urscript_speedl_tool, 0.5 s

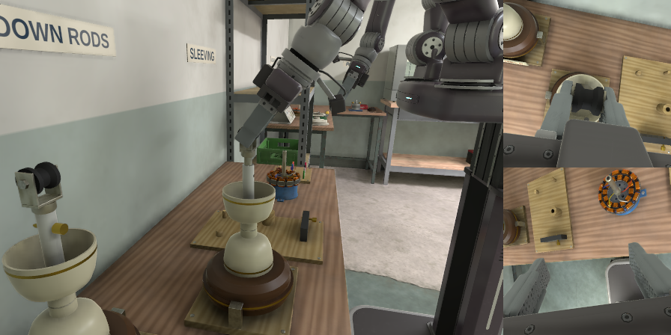R 297 91 1086, -48 84 -26, 15 37 92, 94. L -4 107 546, -57 81 13, 23 0 97, 35. Base. Camera 431, 0 29 96, 100 -1 0

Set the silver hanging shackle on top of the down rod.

speedl(in_tool([0.000, 0.000, 0.000, 0.00, 0.00, 0.00]), a=5) # right
rq_move(0) # right
speedl(in_tool([-0.019, -0.001, 0.021, 0.00, 0.00, 0.00]), a=5) # left
rq_move(187) # left
set_base([0.000, 0.000, 0.000])
